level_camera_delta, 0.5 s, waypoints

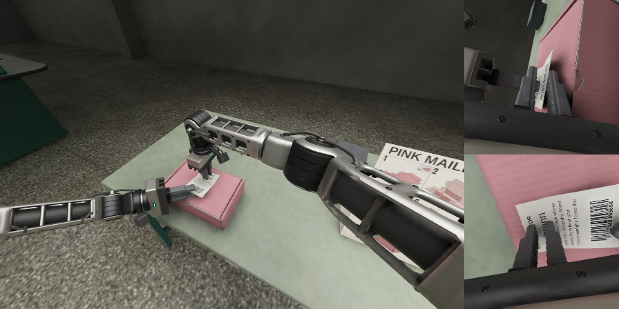R -89 441 370, 0 100 0, -44 0 -90, 12. L -130 430 292, 92 15 35, -9 98 -18, 14. Base. Head 0 43. Camera 531, 0 68 73, 100 0 0

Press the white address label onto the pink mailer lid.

R500498500500500500501 L491497483500500500500 B500500500 E500499
